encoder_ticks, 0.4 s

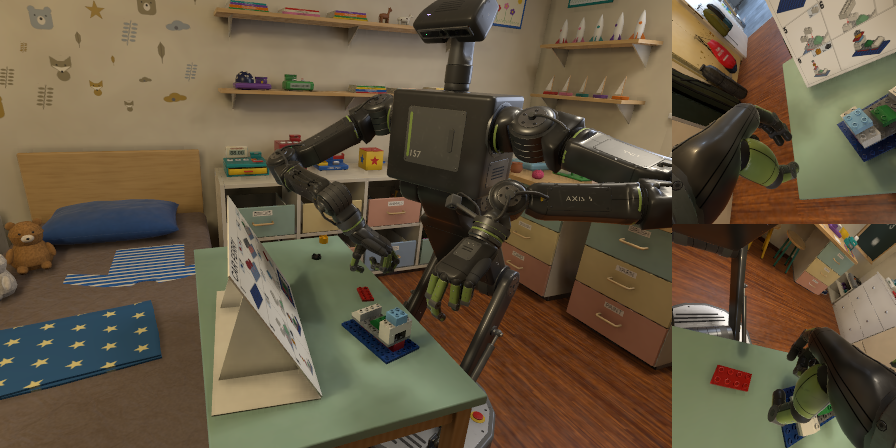R joints 58 30 -84 109 92 -69 -61, 278 -8 89, 0 0 -100, -69 73 0, 28, tips 15 17 108, 16 75 107, 6 43 74, -10 40 66, -22 39 60. L joints 48 76 -68 138 38 -64 61, 375 251 157, -1 0 -100, -99 15 1, 30, tips 15 -24 124, 23 -69 125, 7 -70 126, -10 -40 66, -22 -39 59. Torso joints 409. Base. Camera 977 558 553, -66 -67 -35, -72 69 4
2710,2384,1087,3293,3096,1264,1352,28,15,17,108,16,75,107,6,43,74,-10,40,66,-22,39,60,2590,2917,1278,3614,2479,1325,2741,30,15,-24,124,23,-69,125,7,-70,126,-10,-40,66,-22,-39,59,409,0,0,2048

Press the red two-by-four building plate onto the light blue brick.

2678,2414,1049,3284,3108,1215,1168,26,16,18,106,16,75,108,6,43,75,-10,40,66,-21,39,60,2590,2917,1278,3613,2479,1326,2741,30,14,-24,125,23,-69,125,7,-70,125,-10,-40,66,-22,-39,58,409,0,0,2048
